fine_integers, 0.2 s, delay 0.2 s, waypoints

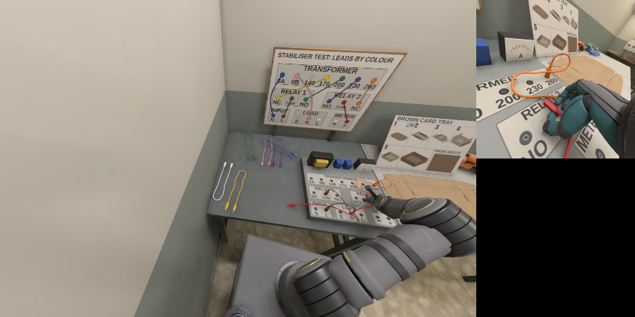R 513 -343 45, 37 21 -91, 48 -87 0, 9, tips 15 24 91, 15 55 92, 6 37 62. Base. Camera 14 178 765, 62 17 -77, 26 -97 0
51254,-34346,4482,-28707,-7423,-6409,940,1457,2369,9075,1459,5483,9175,567,3656,6227,0,0,0

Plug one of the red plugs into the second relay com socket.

51847,-34438,4475,-29727,-3719,-7171,929,1448,2282,9084,1443,5385,9162,567,3660,6240,20,-38,-3
